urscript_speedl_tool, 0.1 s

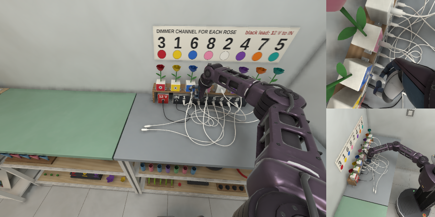R 154 424 585, -69 54 48, 57 82 -10, 1, tips 15 28 90, 15 47 91, 6 38 52, -9 36 47, -18 35 42. Base. Camera 543, 0 68 73, 100 0 0

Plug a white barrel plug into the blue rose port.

speedl(in_tool([-0.003, -0.002, 0.008, 0.12, 0.01, -0.22]), a=5)
rq_move(253)
set_thumb([0.000, 0.000, 0.000])
set_index([0.000, 0.000, 0.000])
set_middle([0.000, 0.000, 0.000])
set_ring([0.000, 0.000, 0.000])
set_little([0.000, 0.000, 0.000])
set_base([0.000, 0.000, 0.00])
